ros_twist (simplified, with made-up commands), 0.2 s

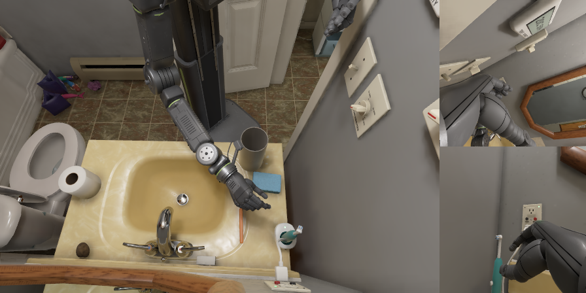R 552 -302 981, 78 37 -51, 63 -49 60, 16, tips 12 19 104, 13 59 105, 5 37 62, -8 34 56, -18 33 50. L 403 -72 1366, -16 -98 10, -91 18 37, 81, tips 13 10 103, 18 -89 104, 3 -89 105, -11 -90 102, -24 -88 86. Camera 587 -459 1641, -34 24 -91, 67 74 -5

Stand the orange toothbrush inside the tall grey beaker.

right_twist: {linear: {x: -0.037, y: 0.003, z: -0.041}, angular: {x: -0.44, y: -0.06, z: 0.57}}
right_gripper: {position: 0.016}
right_thumb: {thumb_x: 0.000, thumb_y: 0.000, thumb_z: 0.000}
right_index: {index_x: 0.000, index_y: 0.000, index_z: 0.000}
right_middle: {middle_x: 0.000, middle_y: 0.000, middle_z: 0.000}
right_ring: {ring_x: 0.000, ring_y: 0.000, ring_z: 0.000}
right_little: {little_x: 0.000, little_y: 0.000, little_z: 0.000}
left_twist: {linear: {x: 0.001, y: 0.002, z: 0.000}, angular: {x: 0.00, y: 0.00, z: 0.00}}
left_gripper: {position: 0.081}
left_thumb: {thumb_x: 0.000, thumb_y: 0.000, thumb_z: 0.000}
left_index: {index_x: 0.000, index_y: 0.000, index_z: 0.000}
left_middle: {middle_x: 0.000, middle_y: 0.000, middle_z: 0.000}
left_ring: {ring_x: 0.000, ring_y: 0.000, ring_z: 0.000}
left_little: {little_x: 0.000, little_y: 0.000, little_z: 0.000}
